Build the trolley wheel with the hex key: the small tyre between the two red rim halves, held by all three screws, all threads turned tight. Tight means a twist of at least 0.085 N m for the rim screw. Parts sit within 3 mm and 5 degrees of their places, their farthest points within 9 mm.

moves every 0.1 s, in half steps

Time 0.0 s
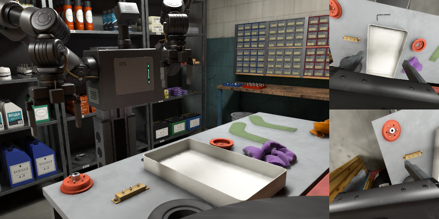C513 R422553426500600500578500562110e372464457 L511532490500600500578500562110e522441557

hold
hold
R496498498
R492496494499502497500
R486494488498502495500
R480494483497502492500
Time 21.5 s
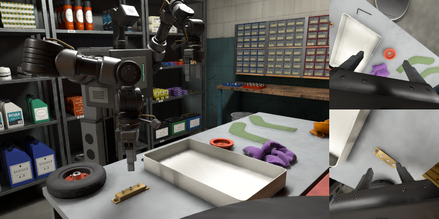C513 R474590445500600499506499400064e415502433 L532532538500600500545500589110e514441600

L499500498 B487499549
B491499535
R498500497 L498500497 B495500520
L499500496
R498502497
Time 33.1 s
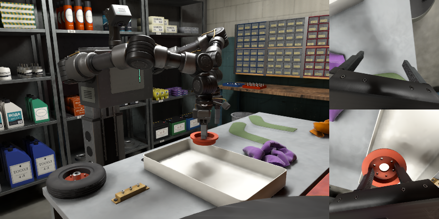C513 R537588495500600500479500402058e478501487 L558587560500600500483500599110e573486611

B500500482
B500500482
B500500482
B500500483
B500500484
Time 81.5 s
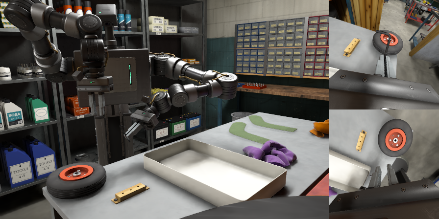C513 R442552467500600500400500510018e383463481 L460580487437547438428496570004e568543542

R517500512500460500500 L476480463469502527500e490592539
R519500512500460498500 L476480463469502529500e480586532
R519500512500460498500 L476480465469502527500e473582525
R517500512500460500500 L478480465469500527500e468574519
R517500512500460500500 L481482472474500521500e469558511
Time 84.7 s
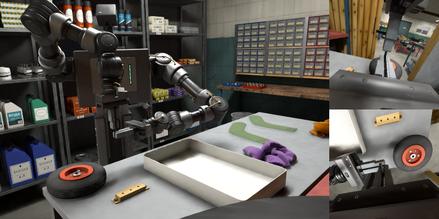C513 R453567474500600501429501430004e396469481 L453574474429500430430500571004e559570550

hold
hold
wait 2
L500498502500500500524
hold
hold
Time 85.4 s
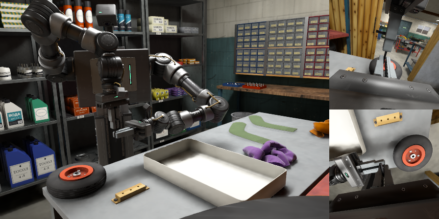C513 R453567474500600501429501429004e397469481 L453574474429500430430500571014e559570550

L498500500
hold
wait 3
R496500500 L498502500
R492502497500496500500 L494508499502500496500
R481506490500490500500 L482518496507500493500
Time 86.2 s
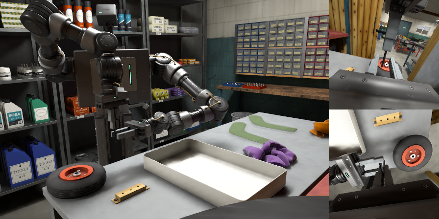C513 R452567474500600501430501429004e396469481 L452575474429501430430500571028e559570549

R468512482500482500500 L471530493513500487500
R449518472498474500500 L457546489518500482500
R437522465498468500500e455500489 L449556486523500476500
R430524460500462500500e445506486 L443562488525500475500
R426524460500460500500e436522477 L445558488525500475500
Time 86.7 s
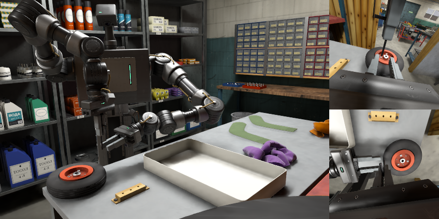C513 R440572467500600500449500414004e386470478 L441586471431523432430500571028e551568539

R426526460500460500500e430530474 L455552491521500478500
R424526459498460500500e430534476 L467540492516500484500
R428526460498462500500e434534481 L478526496511500489500
R431524464500464500500e435538483 L488514499
R443520470500470502500e449532486 L496510502
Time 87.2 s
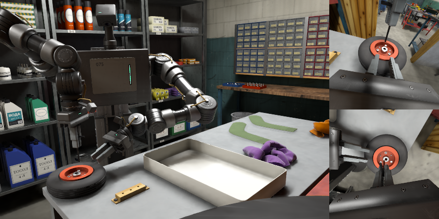C513 R421578457501600500480500402004e369478472 L433595469435540436430500571028e543565529

R456514475498474502500e459528489 L500512502
R474508483498484500500e473520493 L500508500
R485506492500490500500e482516496 L502506500
R494502497500484500500e496510498 L500504500
R498502500500470500500 L500506500
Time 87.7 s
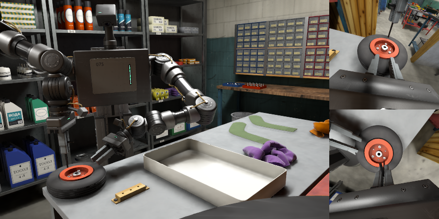C513 R414581453500600500497500400004e362483470 L433597469435540436430500571028e542566530

R500502500500454500500 L500508502
R500504500500440500500 L500510502
R502502498500432500500 L500512500
R500502498500432500500e498506498 L500512500
R500504498500440500500 L502512500
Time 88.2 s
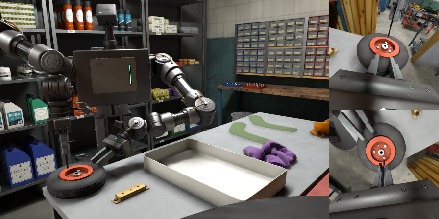C513 R415581453500600500546500411004e362483470 L433599469434539435430500571028e542568531

R498504500500452500500
R500504498500468500500 L502514500502500496500
R500502498500482500500
hold
R500500500500498500500
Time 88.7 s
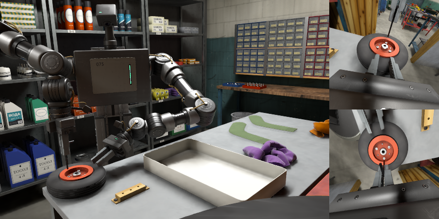C513 R414582453500600500567500426004e362484470 L433599470434539435430500571028e542568531

hold
hold
R500500498
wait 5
R500502496
hold
hold
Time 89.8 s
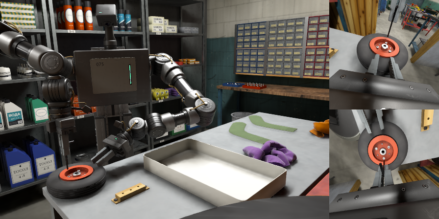C513 R415582453500600500567500426004e362484470 L433599470434539435430500571028e542568531

R500500500
hold
R500504498
R500512498
R500522498
R500530498
R498532498
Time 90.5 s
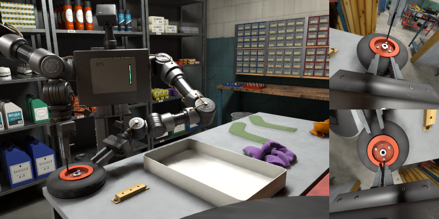C513 R415586453500600500567500426004e363486469 L433599470434539435430500571028e542568531

R500528498
R500520498
R500512498
hold
hold
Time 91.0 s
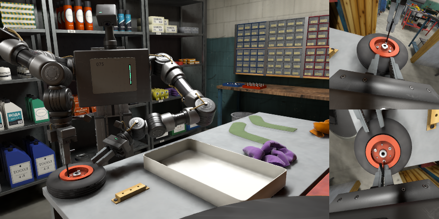C513 R414590453500600500567500426004e363489468 L433599470434539435430500571028e542568531

R500502498500522500500
R500502498500548500500
R500502500500576500500
R500502500500596500500
R500502500500610500500
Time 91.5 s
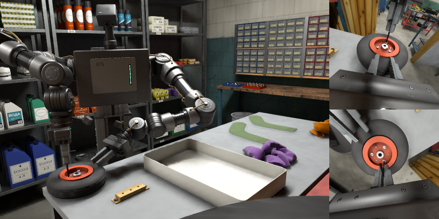C513 R415590453500600500525500403004e362492467 L433599470434539435430500571028e542568531

R500502500500612500500e492512497
R500502500500610500500
R500502500500612500500
R500502500502612500500
R500502500502612498500
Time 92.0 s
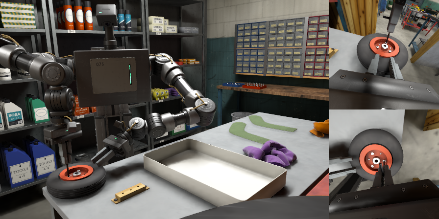C513 R415590453500600499433499425004e361496466 L433599470434539435430500571028e542568531

R500502500500612498500e494514497
R502502500500614500500
R502502500502614500500e500508498
R502502498502612500500e504496500
R502502498502610498500
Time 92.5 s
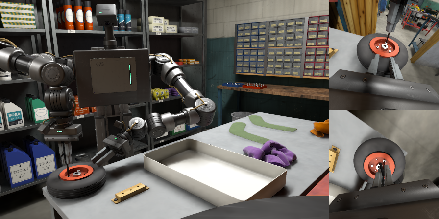C513 R415590453500600500401500515004e360498466 L433599469434539435430500571028e542568531

R502502500500612498500e496504500
R502502500500612498500e504498500
R502502498500612500500e504494500
R502502498502612500500
R502502498502614498500e494506499
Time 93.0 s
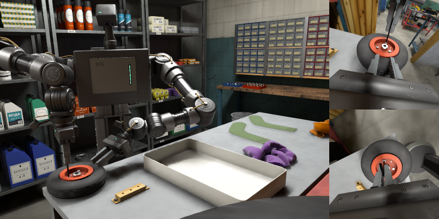C513 R415590453499600499457500590004e361498466 L433599470434539435430500571028e542568531

R502502498500612498500e496494502
R502502498500612498500
R502502498500612498500e496506500
R502502498500612498500e496502500
R500502498500612498500e496494502
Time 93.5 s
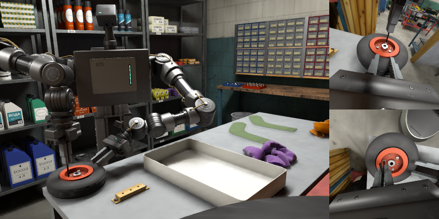C513 R415590453499600499552501586004e360498466 L433599470434539435430500571028e542568531

R500502498500608498500
R500502498500590498500
R500500498500566498500
R500496498500538498500
R502492498
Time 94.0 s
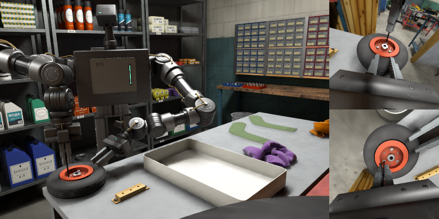C513 R415590453500600500594500533004e359500466 L433599469434539435430500571028e542568531

R502492498500502500500
hold
R498502498 L500514500
hold
hold
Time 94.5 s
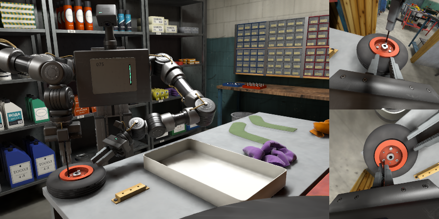C513 R415589453500600500595500532004e359499466 L433599470434539435430500571028e542568531

hold
R500500500500478500500e502488502
R500498500500452500500
R500498498500420500500
R502500498500400500500 L502514500
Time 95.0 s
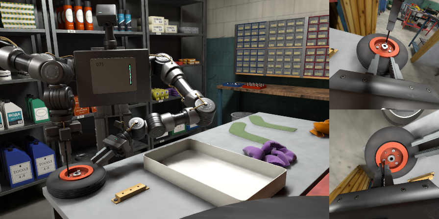C513 R415589453500600500581500559004e360497466 L433599470434539435430500571028e542568531

R502500498500386500500e510482503
R502500500500386500500
R500500500500384502500
R500502500500384502500e508484503
R500500498500386500500
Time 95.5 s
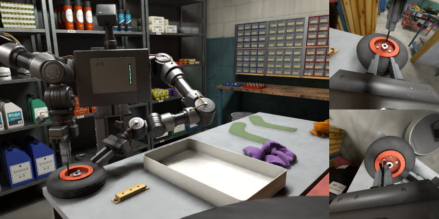C513 R415589453500600500493500600004e362493467 L433599470434539435430500571028e542568531

R500500498500384500500e510480505
R498500500500384500500
R498500500500384500500
R500500500500386500500
R500502500500384500500e504498500
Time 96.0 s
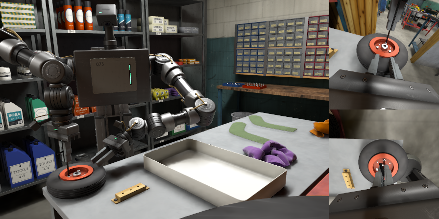C513 R415588453500600500412500547004e363489468 L433599470434539435430500571028e542568531

R500502500500384500500
R498502498500384500500
R498500498500386500500e498502500
R498500498500384500500
R498500498500384500500
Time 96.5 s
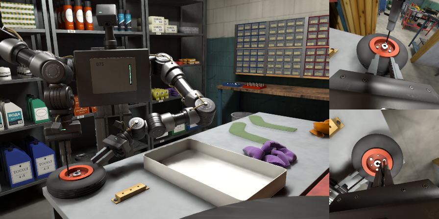C513 R415589453500600500414500449004e363489468 L433599470434539435430500571028e542568531

R500500498500384500500e496502500
R500500498500384500500
R500502498500384500500
R500502496500384500500e498502500
R500502498500384500500
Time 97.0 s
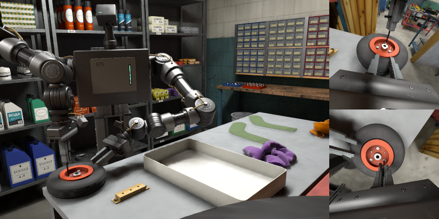C513 R415588453500600500498500400004e363489468 L433599470434539435430500571028e542568531

R498502498500384500500
R500500498500388500500e498500500
R500500498500408500500
R500502498500432500500
R500508498500462500500
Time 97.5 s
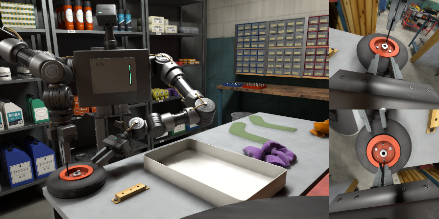C513 R414589453500600500574500433004e363489468 L433599469434539435430500571028e542568531

R500512498
R500510498
hold
hold
R500502498500522500500
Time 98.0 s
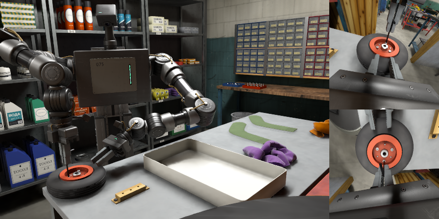C513 R415590453500600500579500438004e363489468 L433599470434539435430500571028e542568531

R500502498500548500500
R500502500500580500500
R500502500500602500500
R500502500500614500500
R500502500500616500500
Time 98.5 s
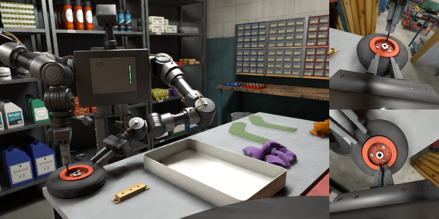C513 R415590453500600500520500402004e362493467 L433599469434539435430500571028e542568531

R500502500500614498500
R500502500500616498500e492516497
R500502500502616498500
R500502500502616500500
R502502500502614500500
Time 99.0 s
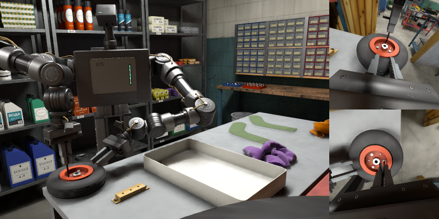C513 R415590453500600500427500432004e360498466 L433599469434539435430500571028e542568531

R502502500500616500500e500508498
R502502500500616500500e504492500
R502502500500616498500
R502502500502616498500e496504500
R502502498502616498500e504498500
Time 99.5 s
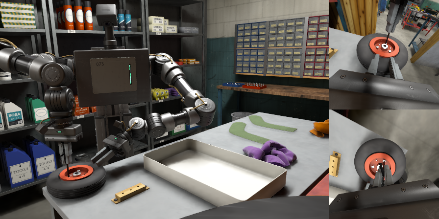C513 R415590453500600499403500526004e360499466 L433599470434539435430500571028e542568531

R502502498502616498500e506496501
R502502500500616500500
R502502500500614500500e498500500
R502502498502616498500e504498500
R502502498502616498500
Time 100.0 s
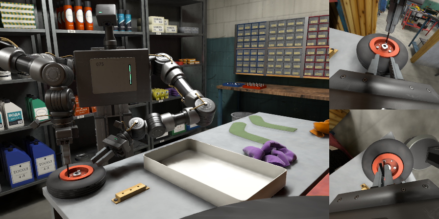C513 R415590453500600499471501596004e360498466 L433599470434539435430500571028e542568531

R502502498500614498500e496504500
R502502498500616498500e498492502
R500502498500616498500
R500502498500616498500
R500502498500612498500e492518497
